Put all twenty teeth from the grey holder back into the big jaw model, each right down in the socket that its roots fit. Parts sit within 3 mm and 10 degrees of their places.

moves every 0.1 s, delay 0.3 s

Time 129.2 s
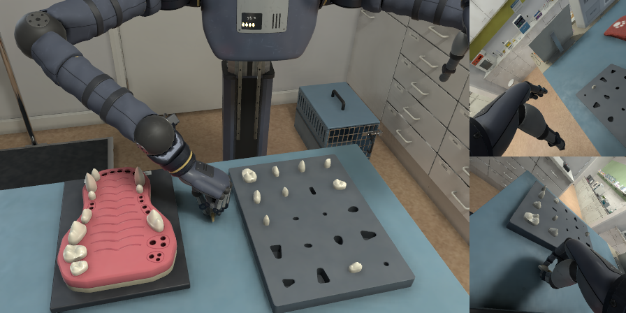C540 R493668408500600493600500501002t515535624i516558626m507545565r490542558l478542552e407591449 L597591404500600500491500600096t515512623i521394624m504394625r487393622l472396602e643585477

hold
hold
Rt501505499i500496499
Rt500499500i500499500
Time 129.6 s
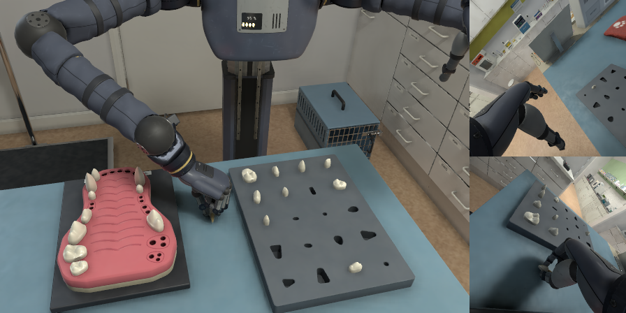C540 R493668408500600493600500500002t515535625i516558626m507545565r490542558l478542552e407591449 L597591404500600500491500600096t515512623i521394624m504394625r487393622l472396602e643585477

Rt500499500i500502500
Rt500497500i500503500
Rt500497500i500504500
Rt500493500i499509500m500500502r500500502l500499502
Rt500495500i499509500r500499504l500498504
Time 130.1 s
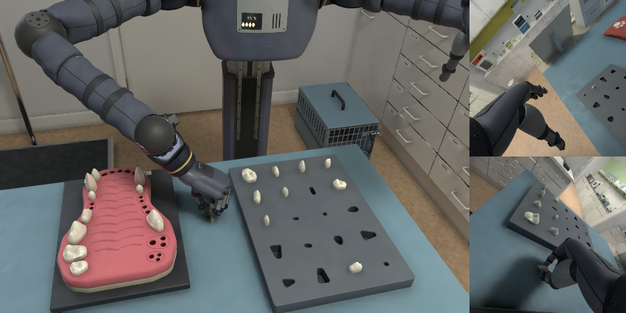C540 R492668408500600493600500500005t515533625i516559626m507545565r490542558l478542552e407591449 L597591404500600500491500600096t515512623i521394624m504394625r487393622l472396602e643585477

Ri499508499m500498505r500500504l500500503
Rm500498505r500500504l500500503
Ri500499500m500500502
Rm499500502r500500502l500500502
